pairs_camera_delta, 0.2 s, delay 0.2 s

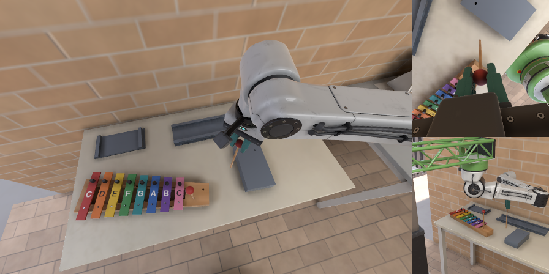R 93 19 431, 1 51 86, 82 49 -29, 22. Base. Camera 1422, 0 -51 -86

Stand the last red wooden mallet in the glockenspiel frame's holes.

position x=-76 y=+56 z=-18 rotation rx=-0.1 ry=-0.1 rz=+0.0 grip=-22 | base forward=+0 left=+0 turn_left=+0.0
